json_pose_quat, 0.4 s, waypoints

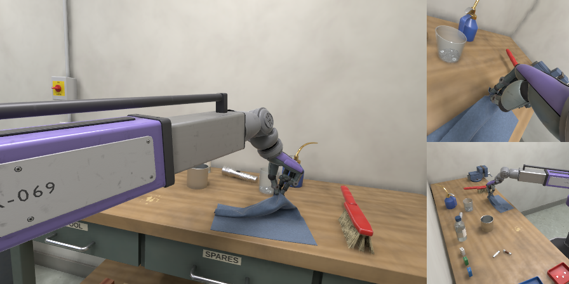R 701 -397 83, 9 1 -100, 52 -85 4, 0, tips 16 40 122, 25 51 120, 6 49 123, -8 28 65, -17 31 57. Camera 70 -331 310, 96 22 -16, 23 -97 7
{"arm": {"position": [0.701, -0.397, 0.083], "rotation": [0.007, 0.961, 0.273, 0.044], "gripper": 0.000, "thumb": [0.016, 0.040, 0.122], "index": [0.025, 0.051, 0.120], "middle": [0.006, 0.049, 0.123], "ring": [-0.008, 0.028, 0.065], "little": [-0.017, 0.031, 0.057]}}

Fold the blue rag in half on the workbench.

{"arm": {"position": [0.695, -0.399, 0.087], "rotation": [0.004, 0.964, 0.261, 0.041], "gripper": 0.001, "thumb": [0.021, 0.075, 0.100], "index": [0.018, 0.034, 0.111], "middle": [0.003, 0.029, 0.111], "ring": [-0.009, 0.028, 0.063], "little": [-0.016, 0.031, 0.058]}}
